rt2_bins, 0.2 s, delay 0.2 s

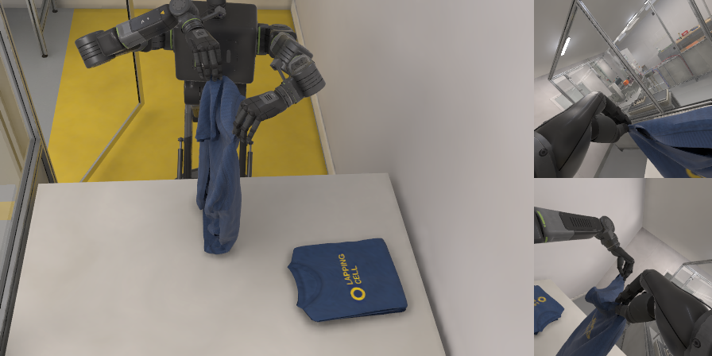R 438 22 1411, 55 27 -79, 71 35 62, 1, tips 14 37 125, 21 52 126, 4 55 125, -11 44 120, -28 49 109. L 659 88 1413, 28 -45 -85, -45 72 -53, 0, tips 14 -46 123, 22 -51 126, 5 -48 124, -13 -47 122, -28 -49 109. Base. Camera 1710 65 2465, -65 7 -76, 1 100 8

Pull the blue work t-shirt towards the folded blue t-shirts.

0 131 128 127 128 128 128 255 128 128 128 128 128 128 128 128 128 128 128 128 128 128 128 131 128 127 128 128 128 255 128 128 128 128 128 128 128 128 128 128 128 128 128 128 128 146 125 109
